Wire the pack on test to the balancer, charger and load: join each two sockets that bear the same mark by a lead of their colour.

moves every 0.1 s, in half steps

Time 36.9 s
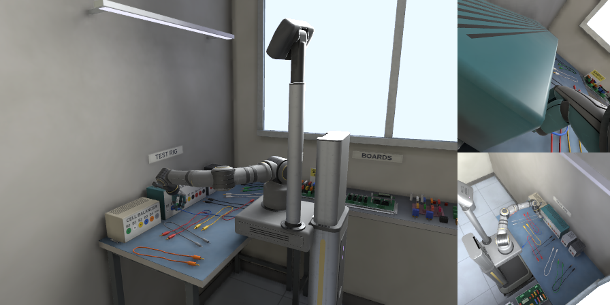C512 R435640587486599504561505579007t510530604i518549606m504550605e492583520

Rt504514495i499490496
Rt504515495i499489496m500494498
Rt504516494i499488496
R500500502m500494498
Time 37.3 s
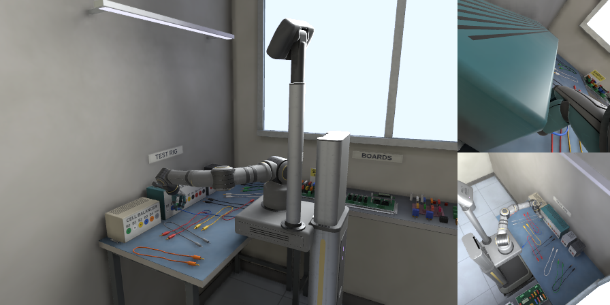C512 R434640587486599504561505579007t510530604i518549606m503550605e492583521

R507500497
R516500493
R522498490t503514495m501495498
R524498488t503512496i500490496m501496498
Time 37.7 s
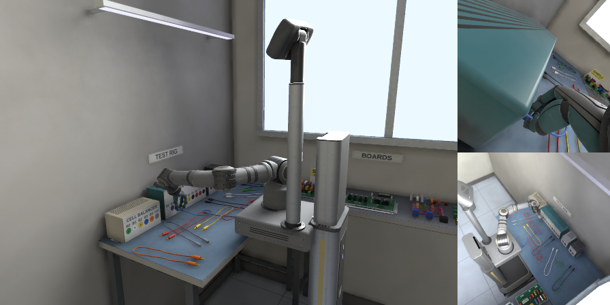C512 R436640586486599504561505579007t511530604i518549606m503549605e494582518

hold
R509500497
Ri499491497
hold
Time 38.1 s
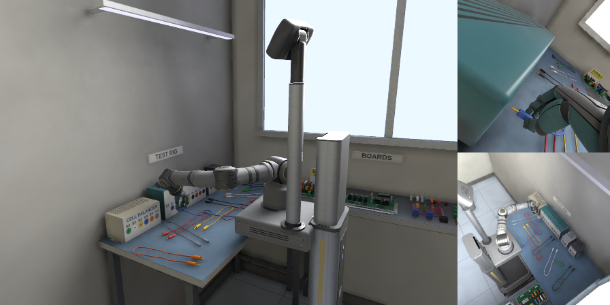C512 R438640585486599504561505579007t511530605i519549606m504549605e495582516

hold
R501504506496504497500
R500508510495506495500
R496508513495506495500
